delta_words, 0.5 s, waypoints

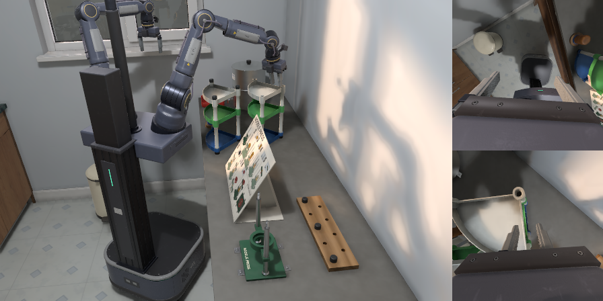R 227 598 1722, 17 97 19, 74 0 -67, 34. L -424 494 2019, 0 100 0, 91 0 -42, 110. Base. Camera 936, -1 49 87, 100 3 0

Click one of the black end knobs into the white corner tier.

R right 2 near 4 tipaway 0 L right 2 up 2 near 4 tipaway 0 B417432392
